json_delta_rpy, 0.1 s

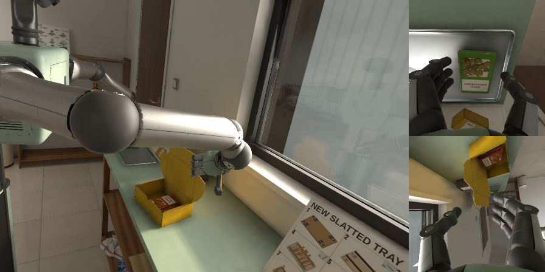R 613 -158 308, 0 82 -58, -100 1 2, 60, tips 0 -39 145, 23 38 147, 0 38 147, -23 38 147. L 351 750 43, 1 0 -100, -18 98 0, 93, tips 0 56 145, 23 -54 146, 0 -55 146, -23 -54 147. Base. Camera 344 -882 669, 30 90 -31, 95 -27 15

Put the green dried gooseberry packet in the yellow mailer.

{"right": {"grip": 0.48}, "left": {"position": {"x": 1.3, "y": 0.0, "z": -5.5}, "grip": 0.70, "thumb": {"thumb_x": 0.0, "thumb_y": -4.3, "thumb_z": 0.0}, "index": {"index_x": 0.0, "index_y": 3.2, "index_z": 0.3}, "middle": {"middle_x": 0.0, "middle_y": 4.2, "middle_z": 0.1}, "ring": {"ring_x": 0.0, "ring_y": 2.2, "ring_z": 0.3}}}
